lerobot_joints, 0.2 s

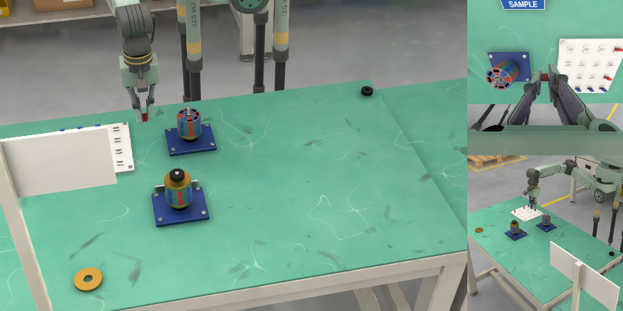R joints 96 105 -81 101 -74 95 8, 585 -337 133, 0 -1 -100, -2 -100 1, 12. Torso joints 618. Base. Camera 1831 -388 1088, -73 16 -67, 21 98 0
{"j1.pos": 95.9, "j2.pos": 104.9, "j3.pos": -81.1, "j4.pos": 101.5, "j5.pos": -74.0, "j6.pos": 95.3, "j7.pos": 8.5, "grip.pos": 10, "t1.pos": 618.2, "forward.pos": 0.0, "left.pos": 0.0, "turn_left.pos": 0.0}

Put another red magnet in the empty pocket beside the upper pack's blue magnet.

{"j1.pos": 94.8, "j2.pos": 106.6, "j3.pos": -78.8, "j4.pos": 107.1, "j5.pos": -70.7, "j6.pos": 95.2, "j7.pos": 16.0, "grip.pos": 6, "t1.pos": 618.2, "forward.pos": -0.2, "left.pos": 0.1, "turn_left.pos": 0.0}
